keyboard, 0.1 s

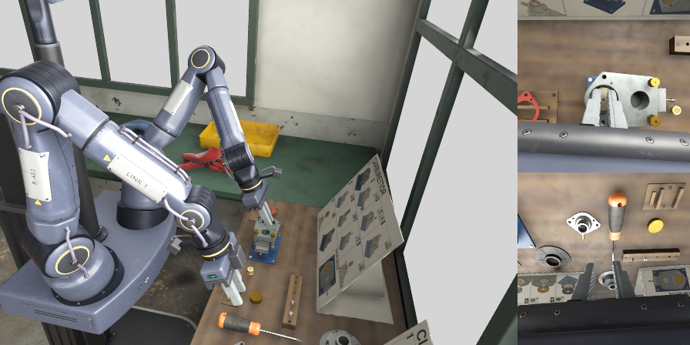R -12 600 526, 37 93 -5, 14 0 99, 24. L 66 674 874, 44 89 -11, -25 0 -97, 8. Base. Camera 757, 3 50 87, 100 -5 0

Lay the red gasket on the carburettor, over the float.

L> r6
